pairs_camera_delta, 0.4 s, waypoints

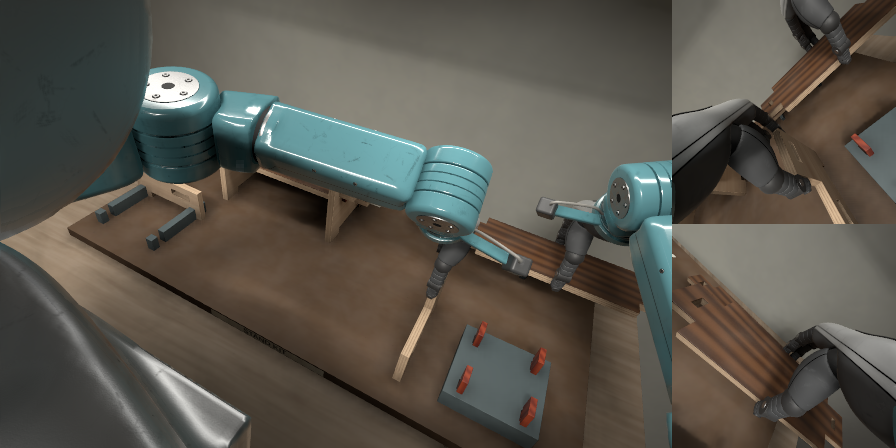R 330 56 607, -7 76 65, 45 -56 70, 78, tips 18 3 125, 21 97 125, 4 96 125. L 151 65 590, -9 75 65, -48 54 -69, 45, tips 15 -5 124, 15 -85 125, 7 -45 63. Camera 547, 8 -75 -65

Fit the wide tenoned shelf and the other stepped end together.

R: position x=+0 y=-1 z=+0 grip=-15 thumb thumb_x=+0 thumb_y=+26 thumb_z=-2 index index_x=+0 index_y=-13 index_z=+1 middle middle_x=+0 middle_y=-13 middle_z=+1 | L: position x=+0 y=+1 z=+1 rotation rx=+0.2 ry=+0.2 rz=-0.5 grip=+5 thumb thumb_x=+0 thumb_y=+4 thumb_z=+0 index index_x=+0 index_y=-3 index_z=+0 middle middle_x=+0 middle_y=+0 middle_z=+1
